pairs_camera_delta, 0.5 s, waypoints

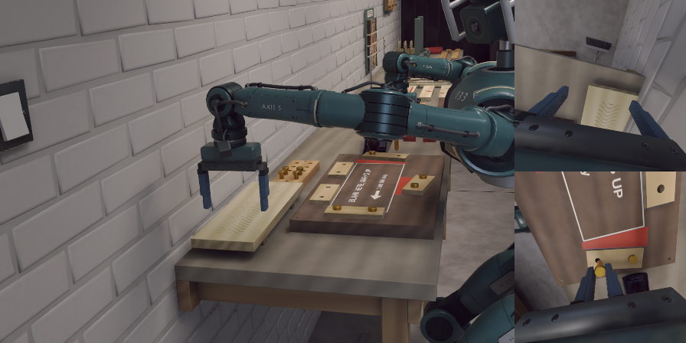R 405 -107 1857, 6 96 27, -95 -3 32, 19. L -44 63 1274, 7 96 28, -95 -2 31, 110. Base. Camera 523, -6 -96 -27

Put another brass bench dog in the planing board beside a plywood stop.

R: position x=+6 y=+2 z=+2 rotation rx=-0.1 ry=+0.0 rz=-0.2 grip=-9 | L: position x=+0 y=+0 z=+0 | base forward=+0 left=+0 turn_left=+0.0
